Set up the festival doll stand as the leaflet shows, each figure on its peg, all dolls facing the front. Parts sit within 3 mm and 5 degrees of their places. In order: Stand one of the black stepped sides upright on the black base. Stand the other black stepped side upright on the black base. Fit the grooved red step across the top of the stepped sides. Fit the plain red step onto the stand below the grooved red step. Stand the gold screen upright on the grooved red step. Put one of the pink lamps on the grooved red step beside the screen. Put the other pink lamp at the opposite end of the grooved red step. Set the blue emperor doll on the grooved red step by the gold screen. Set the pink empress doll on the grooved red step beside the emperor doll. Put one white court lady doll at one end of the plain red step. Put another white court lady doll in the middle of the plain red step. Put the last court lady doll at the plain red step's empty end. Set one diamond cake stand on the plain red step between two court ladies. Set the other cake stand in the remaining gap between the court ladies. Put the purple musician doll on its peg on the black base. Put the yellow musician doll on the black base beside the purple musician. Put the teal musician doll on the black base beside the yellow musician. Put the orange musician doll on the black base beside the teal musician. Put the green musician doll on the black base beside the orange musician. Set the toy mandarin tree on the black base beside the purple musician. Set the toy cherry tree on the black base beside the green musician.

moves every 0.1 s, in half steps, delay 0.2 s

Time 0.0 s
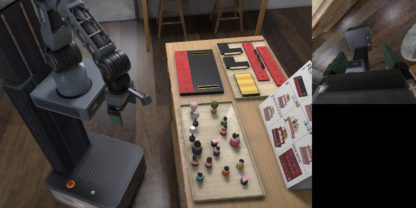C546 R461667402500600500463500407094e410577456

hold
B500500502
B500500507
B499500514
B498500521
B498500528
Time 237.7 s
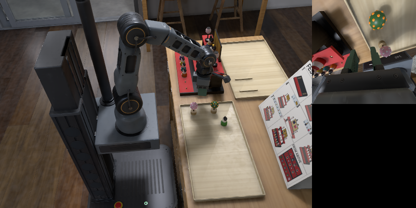C546 R544717470500600501475501403034e475623455

R561504405498514499500
R548502423498512499500
R531502446498508501500
R514502469
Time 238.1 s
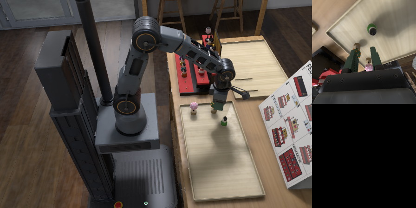C546 R557718451500600501466501406034e484625452

R507502488
hold
hold
hold
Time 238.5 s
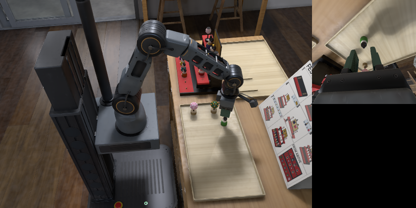C546 R561718443500600500462500407034e488627450

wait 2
R500504500
R500512500
R500526500
R500536500500498500500
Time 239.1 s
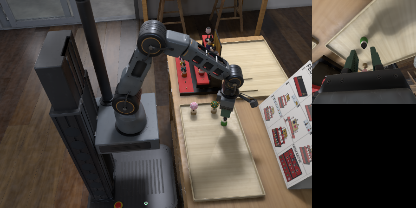C546 R561718443500600500462500407034e488627450

R500542500
R500544500
R500532500
R500518500500500500478
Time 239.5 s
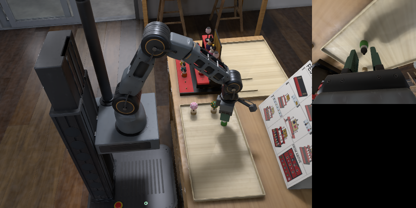C546 R561727443500600500463500407034e493629449

hold
hold
hold
hold
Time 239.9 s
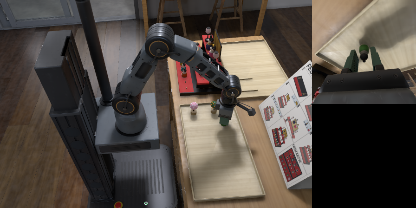C546 R561731443500600500463500407030e494630449

hold
R500498500
R498482501499500498493
R493462504499498498504
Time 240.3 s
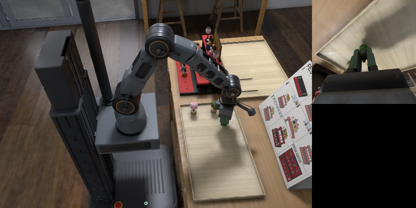C546 R561730443500600500463500407017e494630449

R479446514500496500500
R462440527501494502500
R441438549501490502500
R428444569500486500500
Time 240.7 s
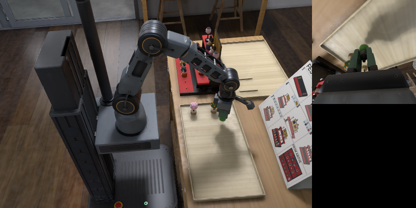C546 R558722445500600500465500406017e488627450

R427458590500484500500
R435474605501482502500
R446488614501482502500
R453496618501482502500
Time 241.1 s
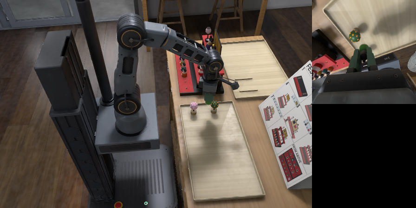C546 R543711462501600499475500403017e470621453

R460504621502482501500
R462512622502482501500
R464522620502482499500
R464534613502484499500
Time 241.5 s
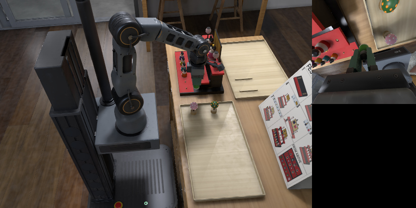C546 R532711491500600499491499400017e465621457

R469540591502488499500
R474542565501490502500
R483538538
R493532519502498499500
